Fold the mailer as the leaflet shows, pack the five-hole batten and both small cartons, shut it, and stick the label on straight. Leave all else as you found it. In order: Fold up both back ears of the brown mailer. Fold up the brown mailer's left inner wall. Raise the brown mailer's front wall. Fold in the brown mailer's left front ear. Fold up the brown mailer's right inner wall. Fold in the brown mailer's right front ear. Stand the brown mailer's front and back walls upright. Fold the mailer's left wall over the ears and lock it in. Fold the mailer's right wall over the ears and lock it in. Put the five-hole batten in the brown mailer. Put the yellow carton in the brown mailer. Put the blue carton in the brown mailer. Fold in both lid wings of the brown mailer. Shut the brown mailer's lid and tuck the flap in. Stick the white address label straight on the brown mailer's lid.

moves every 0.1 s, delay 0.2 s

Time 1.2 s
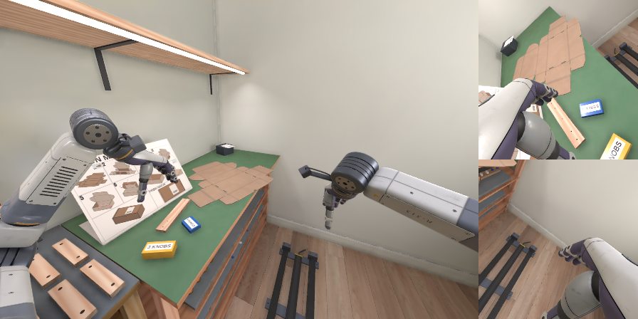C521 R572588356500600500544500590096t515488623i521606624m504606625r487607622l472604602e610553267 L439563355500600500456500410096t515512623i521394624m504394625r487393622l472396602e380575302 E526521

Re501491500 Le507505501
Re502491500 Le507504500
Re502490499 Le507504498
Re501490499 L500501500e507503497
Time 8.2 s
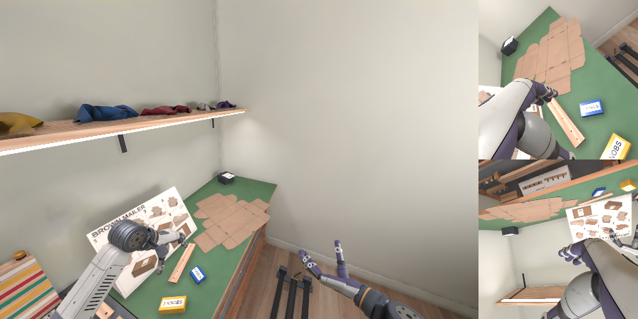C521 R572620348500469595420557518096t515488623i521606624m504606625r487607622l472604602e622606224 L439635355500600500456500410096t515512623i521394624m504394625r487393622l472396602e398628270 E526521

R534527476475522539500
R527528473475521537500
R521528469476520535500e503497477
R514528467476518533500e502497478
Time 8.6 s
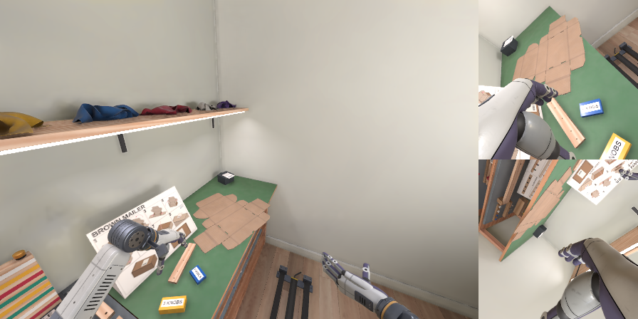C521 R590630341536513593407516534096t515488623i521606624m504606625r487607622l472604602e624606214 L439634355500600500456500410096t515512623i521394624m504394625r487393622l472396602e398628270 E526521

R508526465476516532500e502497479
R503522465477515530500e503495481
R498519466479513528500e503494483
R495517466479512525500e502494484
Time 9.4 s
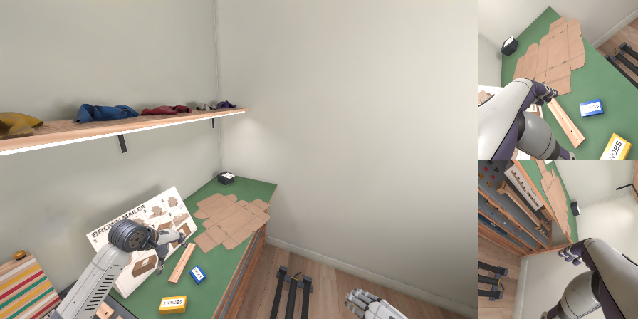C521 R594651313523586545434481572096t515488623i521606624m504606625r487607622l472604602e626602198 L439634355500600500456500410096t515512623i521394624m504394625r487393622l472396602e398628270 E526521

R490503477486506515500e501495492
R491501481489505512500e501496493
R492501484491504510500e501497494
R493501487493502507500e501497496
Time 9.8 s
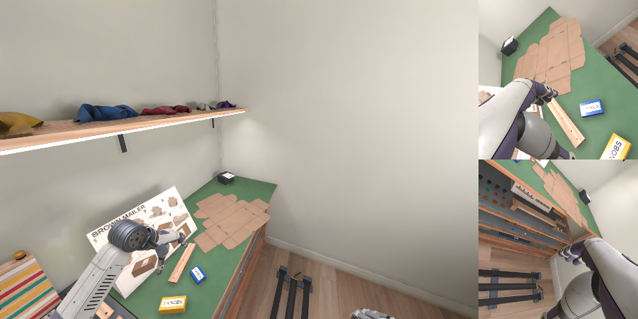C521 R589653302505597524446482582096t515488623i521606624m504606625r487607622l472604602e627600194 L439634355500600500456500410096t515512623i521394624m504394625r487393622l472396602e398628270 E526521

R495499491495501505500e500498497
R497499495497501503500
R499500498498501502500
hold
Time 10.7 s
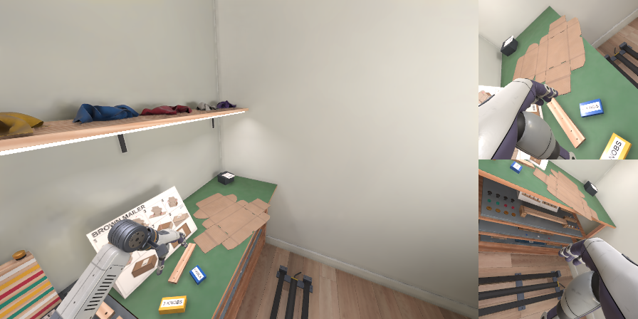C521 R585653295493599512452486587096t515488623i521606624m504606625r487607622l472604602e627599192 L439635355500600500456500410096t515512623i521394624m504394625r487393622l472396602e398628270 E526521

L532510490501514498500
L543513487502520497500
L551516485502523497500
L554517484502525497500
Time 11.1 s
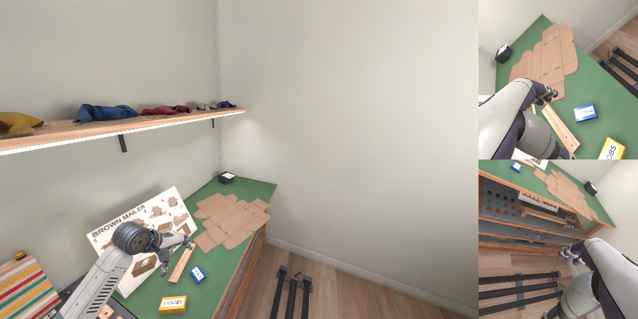C521 R585653295493599512452486587096t515488623i521606624m504606625r487607622l472604602e627599192 L445636353501600501448501415096t515512623i521394624m504394625r487393622l472396602e399629269 E526521

L555517484502525497500e513508507
L555517484503525496500e515509509
L556517484503525496500e517509511
L555517484502525496500e518508514
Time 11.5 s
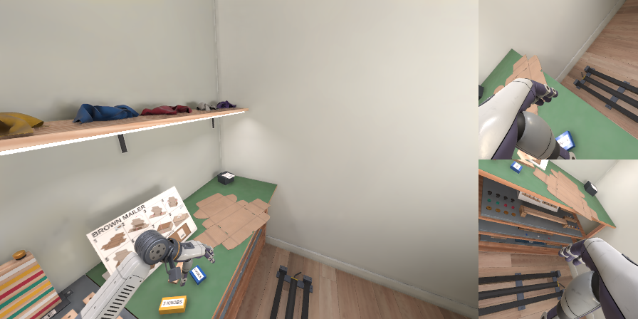C521 R585653295493599512452486587096t515488623i521606624m504606625r487607622l472604602e627599192 L466643347505600502423505436096t515512623i521394624m504394625r487393622l472396602e402631271 E526521

L554516484502524496500e521507516
L550516485502523497500e522507516
L539512488502518497500
L527508493501512498500
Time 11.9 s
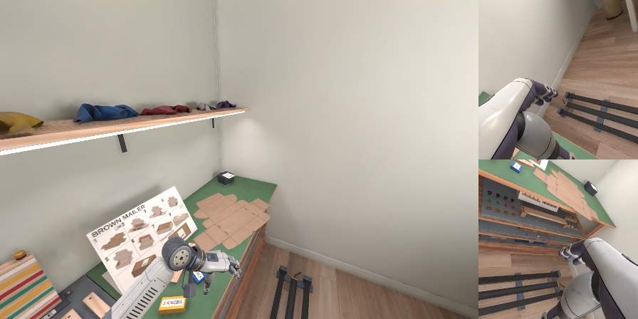C521 R585653295493599512452486587096t515488623i521606624m504606625r487607622l472604602e627599192 L490650340511599503406511469096t515512623i521394624m504394625r487393622l472396602e412635278 E526521

L514504496500506499500
hold
hold
hold
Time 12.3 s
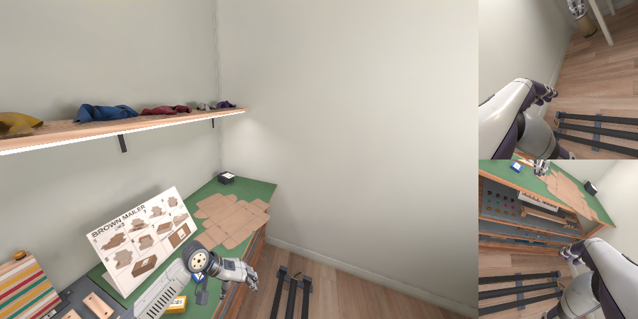C521 R585653295493599512452486587096t515488623i521606624m504606625r487607622l472604602e627599192 L500653337513599502402513484096t515512623i521394624m504394625r487393622l472396602e415636280 E526521

B501500501
B503500504
B507500509
B511500515
B515500520
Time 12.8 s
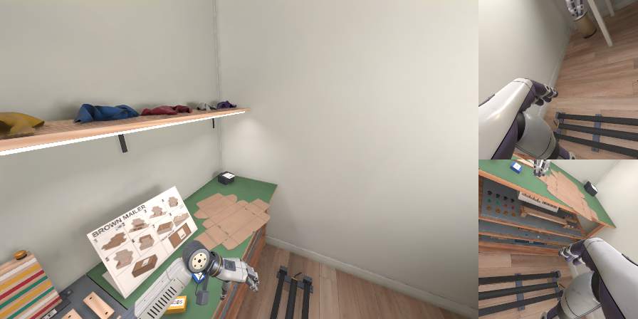C521 R585653295493599512452486587096t515488623i521606624m504606625r487607622l472604602e627599192 L500653337513599502402513484096t515512623i521394624m504394625r487393622l472396602e415636281 E526521

B519500525
B524499529
B528498534
B532498539
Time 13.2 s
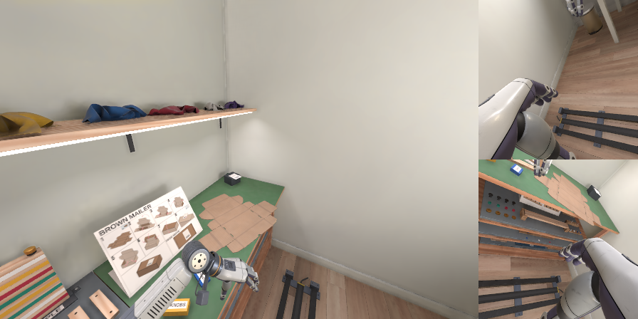C521 R585653295493599512452486587096t515488623i521606624m504606625r487607622l472604602e627599192 L500653337513599502402513484096t515512623i521394624m504394625r487393622l472396602e415636280 E526521

B536497544
B540495547
B545493551
B549490555
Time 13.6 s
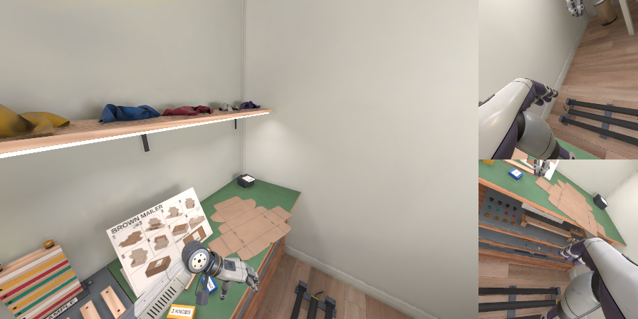C521 R585653295493599512452486587096t515488623i521606624m504606625r487607622l472604602e627599192 L500653337513599502402514484096t515512623i521394624m504394625r487393622l472396602e415636281 E526521

B553487559
B555485561
B559481564
B562476567
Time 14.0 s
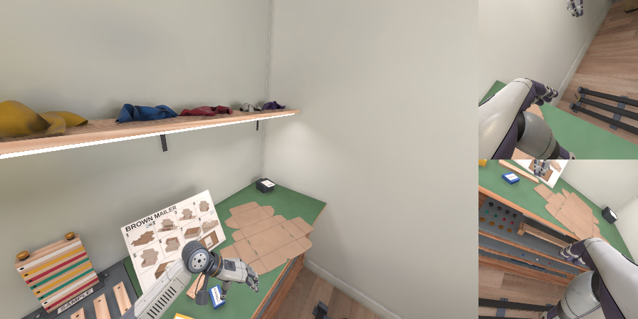C521 R585653295493599512452486587096t515488623i521606624m504606625r487607622l472604602e627599192 L500653337513599502402514484096t515512623i521394624m504394625r487393622l472396602e415636280 E526521

B564472570
B565468572
B565464573
B565460574
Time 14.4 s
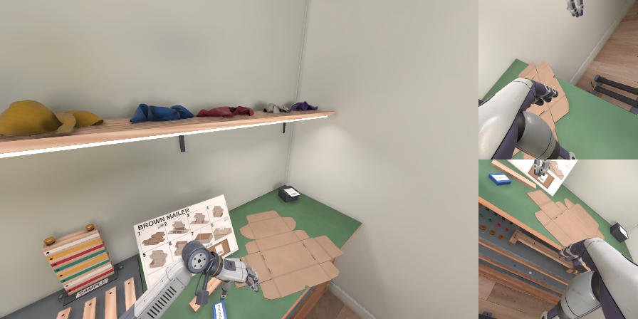C521 R585653295493599512452486587096t515488623i521606624m504606625r487607622l472604602e627599192 L500653337514599502402514484096t515512623i521394624m504394625r487393622l472396602e416636281 E526521

B564456575
B562451575
B559448575
B556446575
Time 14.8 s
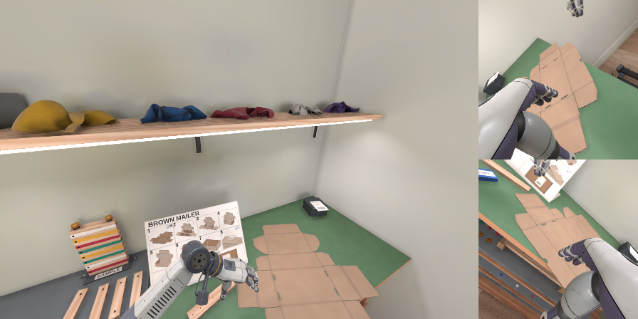C521 R585653295493599512452486587096t515488623i521606624m504606625r487607622l472604602e632599197 L500653337514599502402514484096t515512623i521394624m504394625r487393622l472396602e418636279 E526521

B552443574
B548441574
B544440573
B539441572
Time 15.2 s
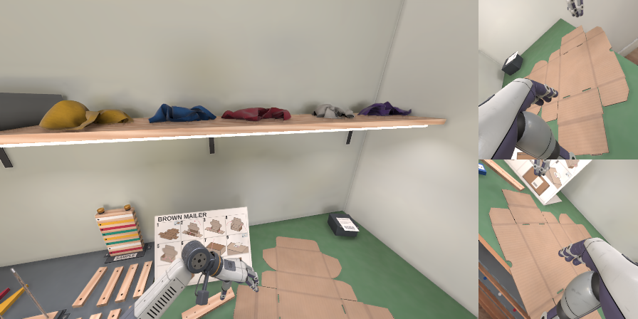C521 R585653295493599512452486587096t515488623i521606624m504606625r487607622l472604602e632599196 L500653337514599502402514484096t515512623i521394624m504394625r487393622l472396602e418636278 E526521

B534441570
B530443567
B525445564
B521447561
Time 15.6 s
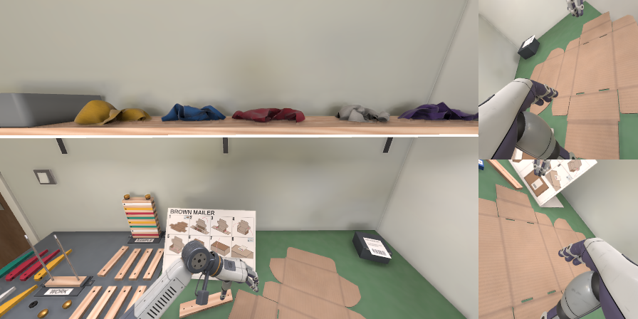C521 R585653295493599512452486587096t515488623i521606624m504606625r487607622l472604602e626599192 L499653337513599502402513484096t515512623i521394624m504394625r487393622l472396602e415636280 E526521

B517450558
B514453554
B511457551
B508462547
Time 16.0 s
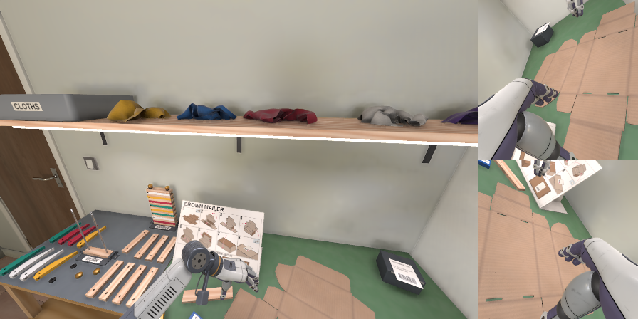C521 R585653295493599512452486587096t515488623i521606624m504606625r487607622l472604602e627599192 L499653337513599502402513484096t515512623i521394624m504394625r487393622l472396602e415636280 E526521

B506466544
B504470539
B503473534
B502477529
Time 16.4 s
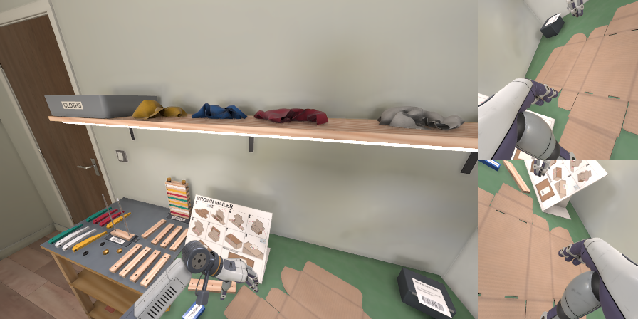C521 R585653295493599512452486587096t515488623i521606624m504606625r487607622l472604602e627599192 L499653337513599502402513484096t515512623i521394624m504394625r487393622l472396602e415636280 E526521

B501481524
B501486519
B501490514
B500494509
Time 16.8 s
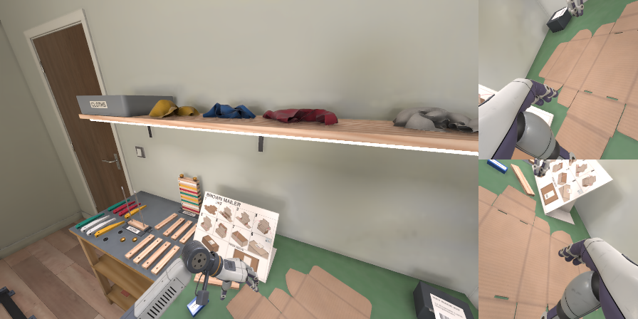C521 R585653295493599512452486587096t515488623i521606624m504606625r487607622l472604602e626599192 L499653337513599502402513484096t515512623i521394624m504394625r487393622l472396602e415636280 E526521

hold
hold
hold
hold
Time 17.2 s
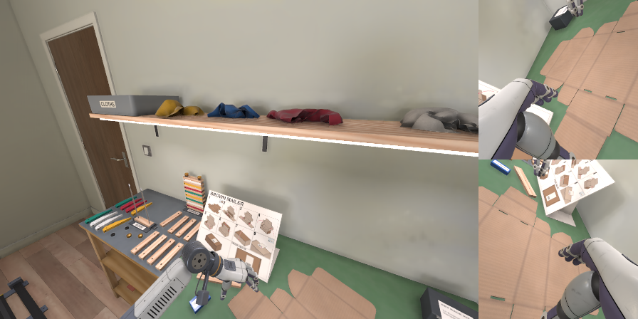C521 R585653295493599512452486587096t515488623i521606624m504606625r487607622l472604602e627599192 L499653337513599502402513484096t515512623i521394624m504394625r487393622l472396602e415636280 E526521

hold
hold
E499501
E484516
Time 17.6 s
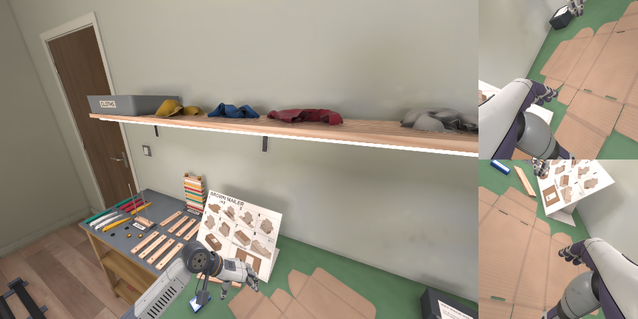C521 R585653295493599512452486587096t515488623i521606624m504606625r487607622l472604602e627599192 L500653337513599502402513484096t515512623i521394624m504394625r487393622l472396602e415636280 E526521

E455544
E421577
E397601
E390608
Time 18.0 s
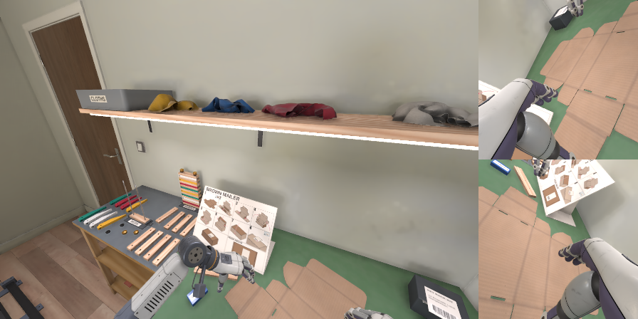C524 R581652300492599512447486584096t515488623i521606624m504606625r487607622l472604602e629598199 L494652337513599503403513479096t515512623i521394624m504394625r487393622l472396602e413634276 E522524

E404595
E435564
hold
hold
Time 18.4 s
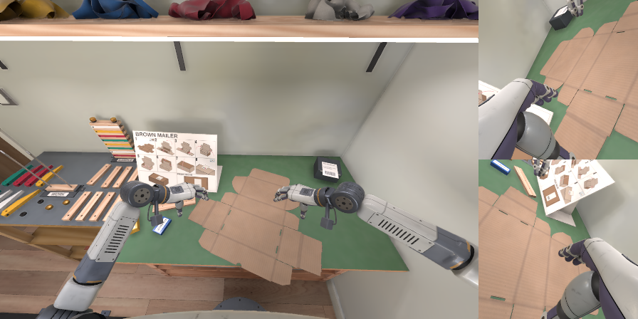C548 R544643331488599507418486555096t515488623i521606624m504606625r487607622l472604602e628589259 L448643329511599508421513441096t515512623i521394624m504394625r487393622l472396602e400625240 E498548

hold
hold
hold
hold
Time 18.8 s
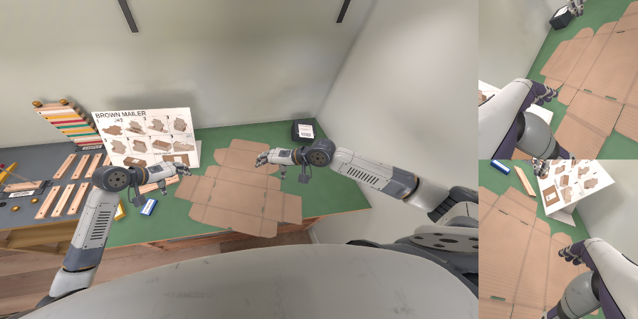C554 R532641337488599506412486545096t515488623i521606624m504606625r487607622l472604602e624587276 L437641324510599509428513432096t515512623i521394624m504394625r487393622l472396602e399623229 E491554

hold
Li499500500m500505500r500501500
Li497500500m500529496r500518501l500505503
Li496500500m501553477r500547490l503533506
Li495500500m502552460r502562461l507560489
Lm502530456r503543450l507556460
Lr502517459l502528455
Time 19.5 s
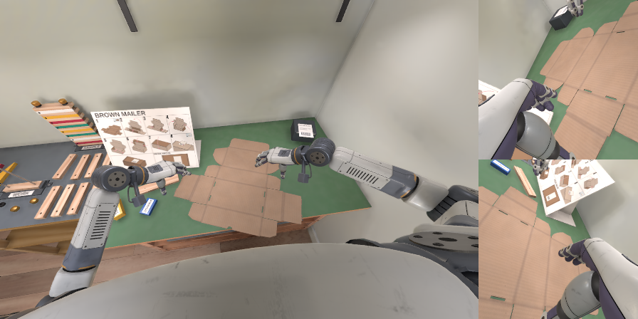C554 R532641337488599506412486545096t515488623i521606624m504606625r487607622l472604602e624587276 L437641324510599509428513432087t515512623i518395624m504426619r487417621l473407607e399623229 E491554

Lm500501489
Lm500500497r500500494l501500492
Lr500500497l501500496
Ll501500498
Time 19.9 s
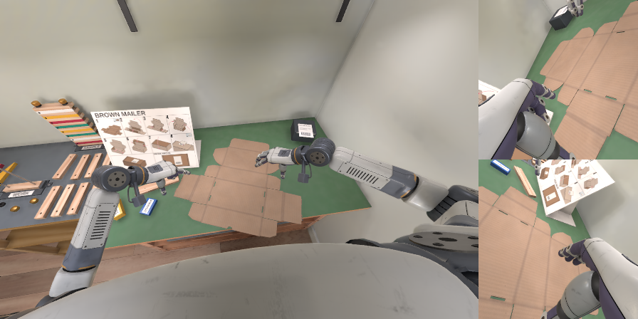C554 R532641337488599506412486545096t515488623i521606624m504606625r487607622l472604602e624587276 L437641324510599509428513432072t515512623i515395624m506456576r490460569l478461564e399623229 E491554

Ri499500500m500490500r500497501
Ri497500500m500466493r500476499l501488505 Ll500500499
Ri495500500m501445471r501442481l505457504
Ri495500500m502452457r502441455l507438480
Rm502475462r503464451l505451456
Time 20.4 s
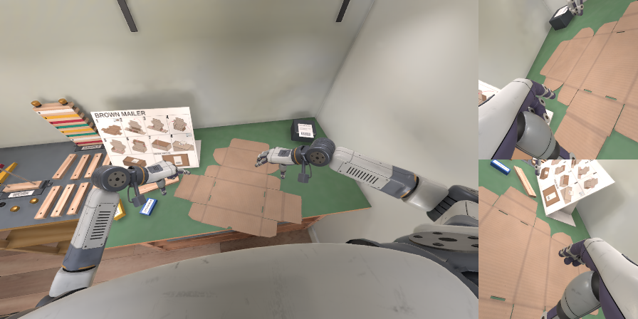C554 R532641337488599506412486545096t515488623i520606624m504592624r487599623l472601604e624587276 L437641324510599509428513432072t515512623i515395624m506456575r490460566l479461561e399623229 E491554

Rm501493481l503480459
Rm500498493
Rm500500495l500501492
Rm500500496r500500498
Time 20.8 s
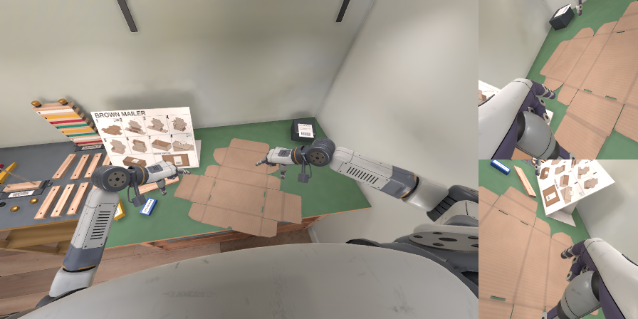C554 R532641337488599506412486545072t515488623i515605624m506544579r490540572l479538568e624587276 L437641324510599509428513432072t515512623i515395624m506456575r490460566l479461560e399623229 E491554

R502502500500501500500t500511501i500484500r500501496l500500497 L502502504500501500500t500489501i500516500
R505506501500503500500t500512501i500483498 L506506510500503500500t500488501i500517498
R510512502500506500500t500513500i500485494 L512512521500506500500t500487500i500515494
R514519504500508500500t500510496i501486483r500500499 L518519532500508500500t500490497i501514484
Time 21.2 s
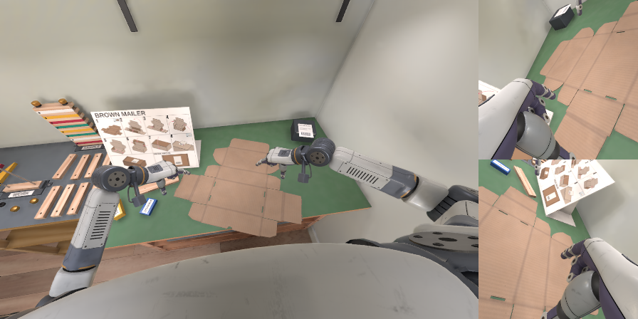C554 R532641337488599506412486545067t515491624i515601625m506544575r490540568l479539560e624586276 L437641324510599509428513432067t515510624i515399625m506456575r490460566l479461560e399623230 E491554

R518523505500510500500t500511490i501488486 L523523540500511500500t500489490i501512486
R520526505500512500500t500512484i501490491 L525525543500512500500t500488484i501510491
R520525505500513500500t501510486i501492498 L525525544501512500500t501490486i501508498
R520525505500512500500t501511492i501495500 L525525543501512500500t501489492
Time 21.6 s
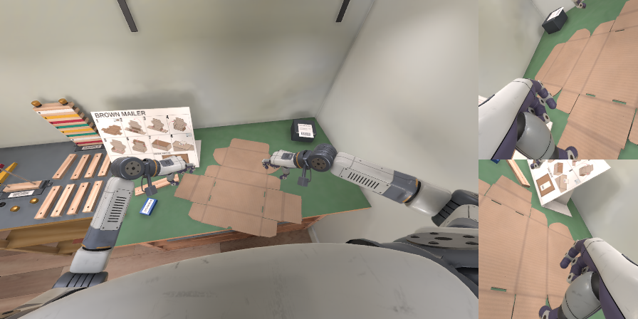C554 R537647339488599507417486553038t515508620i516577609m506544575r490540566l479539560e625587273 L444647335511599508421513440038t515492621i516423610m506456575r490460566l479461560e403624242 E491554

R519525504501511500500t499502499i500497499 L524525542501512500500t500498499i501503499
R518526504501511500500t501510497i502489496m500500497r500500498l500501498 L523525541501511500500t501490497i502511496m500500497r500499498l501499498
R515527503500509500500t501503499i500499500m500500499r499500500l500501500 L519526533501509500500t501497499i500500499m500501500r500499500l500500499
R510527502500506500500m500500501r500500501 L513527522500506500500i499497501m500500501r500500501
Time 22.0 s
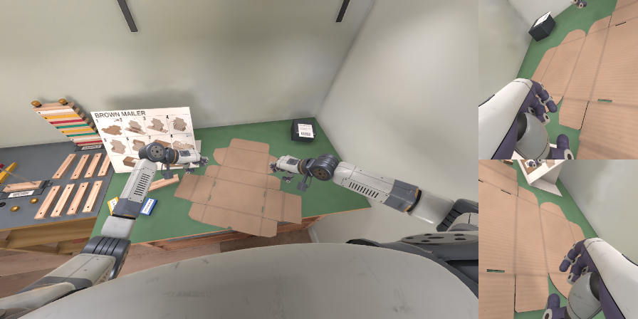C554 R544657341489599509426486566022t516520607i517570608m506544575r490540566l479539560e626589268 L453657352512599506412513454022t516480607i517431608m506456575r490460566l479461560e411622261 E491554

R505524501500504500500t500500501i499505502r500500501l500500501 L507525511500503500500t500500501l500500501
R501518501m500500501 L502519504t500499500
R500512500 L500512501
hold
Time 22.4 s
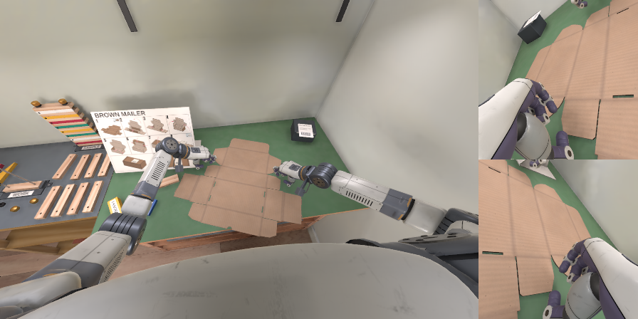C554 R549667341490599510433486573017t517524606i517569607m506544574r490540566l478540559e624593265 L459667362513599505408514463018t517476607i517431607m506456575r490460566l478461559e419618273 E491554

hold
hold
hold
R500503500 L499503499
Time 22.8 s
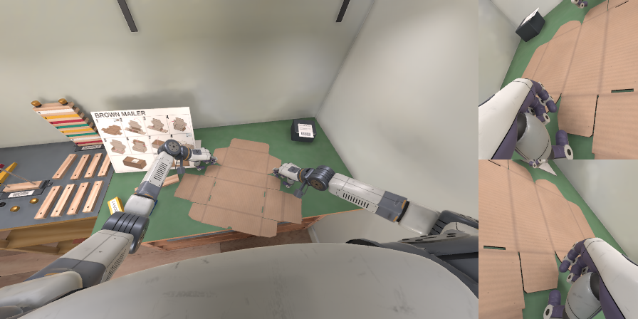C554 R549671342490599510434486573017t517525607i517569608m506544574r490540566l478539560e623595264 L459670362513599505408514463017t517475606i517430608m506456575r490460566l479461560e420618274 E491554

R500506500 L499507499
R500510500 L500511499
R500512500 L500512500
R500510500 L500510500
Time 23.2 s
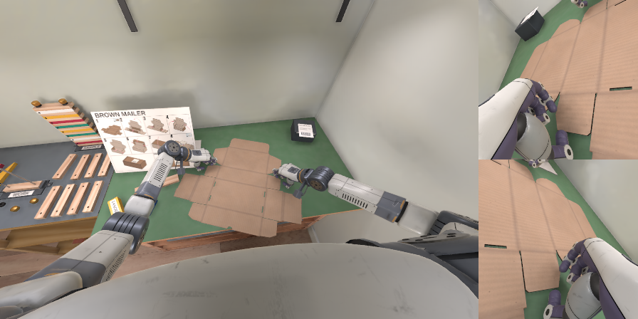C554 R549672342490599510434486573017t517525607i517569608m506544574r490540566l478539560e622596265 L459672362513599505408514463017t517475606i517430608m506456575r490460566l479461560e420618274 E491554

R500507500 L500506501
L500503500
L500501500
Lt500501500
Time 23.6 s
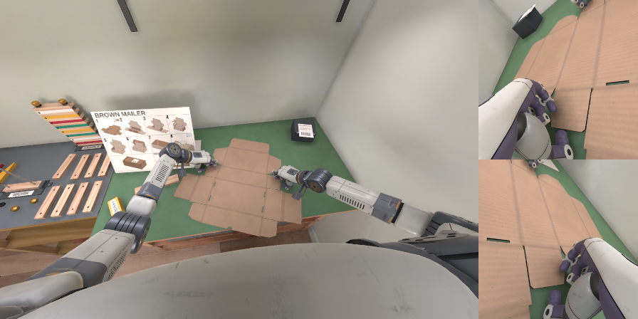C554 R549675342490599510434486573017t517525606i517569608m506544574r490540566l478539560e621597265 L459675362513599505408514463017t517475606i517430608m506456575r490460566l479461560e421618274 E491554

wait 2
R500502500 L500501500t500501501
L500502500
R500503500 L500503500
Rt501499500
L500504500
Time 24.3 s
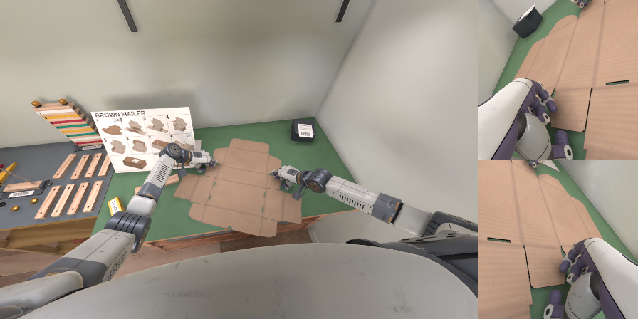C554 R549676342490599510434486573016t517525606i517569608m506544574r490540566l478539560e621598265 L459675362513599505408514463017t517475606i517430608m506456575r490460566l479461560e422618274 E491554

R499503501
Rt501499501 Lt500502502
R500503500
R500503500t501499502
L500503500
R501502500 L499503500t500502502
hold
R500502500 L500502500
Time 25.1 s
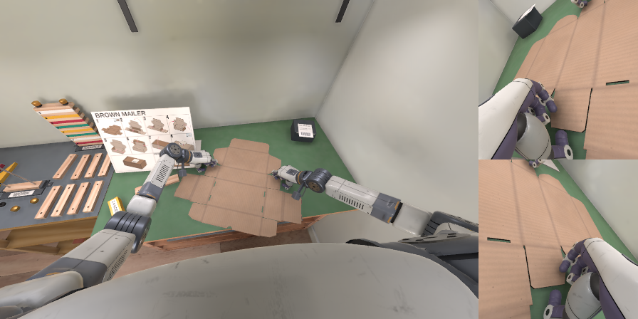C554 R549676342490599510434486573017t517525606i517569608m506544574r490540566l478539560e621598265 L459675362513599506408514463017t517475606i517430608m506456575r490460566l479461560e422618275 E491554

R498502500t501498501 L502502500t500503502
R495502501 L504502499
R492502501 L507502498
R491501502 L509503498
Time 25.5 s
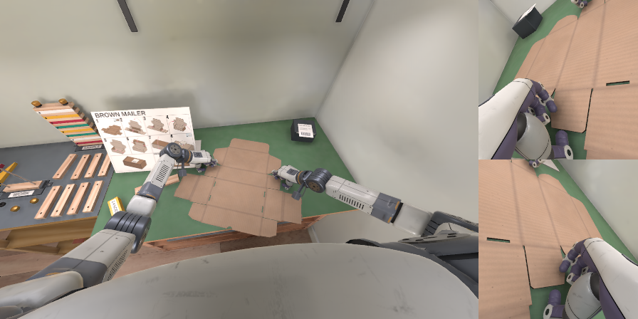C554 R549675342491599510434486573017t517524606i517569608m506544574r490540566l478539560e621598265 L459675362513599505408514462018t517476607i517430608m506456575r490460566l479461560e422618274 E491554

R492501502 L509502498
R493501502 Lt501499500
R493499502 L507501498t502498499
R493496502t503502500 L507498499t503497498
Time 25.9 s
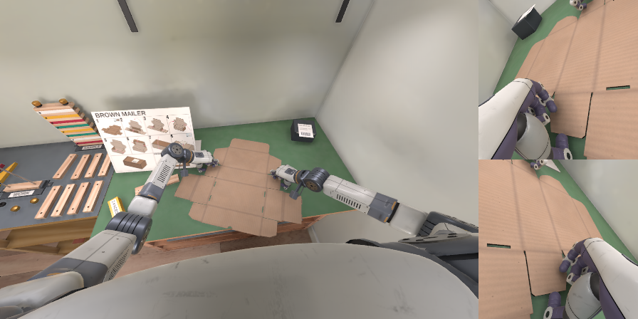C554 R547675343491599510433487573019t516522607i517569608m506544574r490540566l478539560e620599266 L461675362512599506408513462021t515479608i517430608m506456575r490460566l479461560e422619274 E491554

R493492502 L508493499t504496498
R492488502t504504498 L509489498t505494497
R490485501t504506497 L511486497t506493497
R487484502t505507496 L514486496t507492496
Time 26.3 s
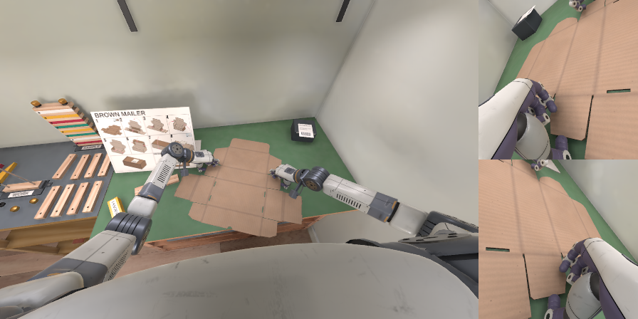C554 R546674342491599510433487573022t515520609i517569608m506544574r490540566l478539560e620599265 L462673361512599505408513463022t513480608i517430608m506456575r490460566l479461560e422619273 E491554

R484484503t506508496 L517486496t507491496
R480484505t508509496 L521487495t508490496e499501497
R476485506t509510496 L524489495t508490497e499501498
R473488506t509510496 L526493495t508491498e499501498
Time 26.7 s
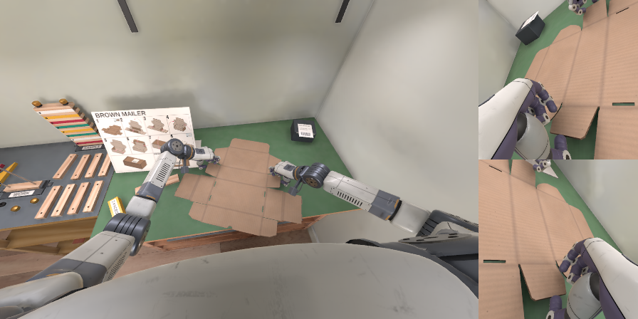C554 R544668343492599510433487573022t513519607i517569608m506544574r490540566l478539560e620598266 L464666362512599506408513463021t514479605i517430608m506456575r490460566l479461560e421619274 E491554

R473494507t508509497 L526498495e498501499
R474498507t506506499 L525500495t504498501e498501499
R476501506t503501501 L524501495t501502503
R476503505t500498503 L523503494t499505504
